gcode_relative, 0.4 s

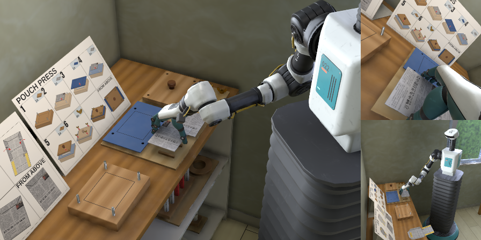R 336 -424 858, 2 -2 -100, 70 -72 2, 96, tips 16 -10 123, 21 104 125, 4 104 125, -12 103 122, -27 97 106. Base. Camera 699 841 2001, -23 -74 -63, -95 31 -1

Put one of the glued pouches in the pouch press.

G91 G1 X0.0 Y-0.1 Z2.0
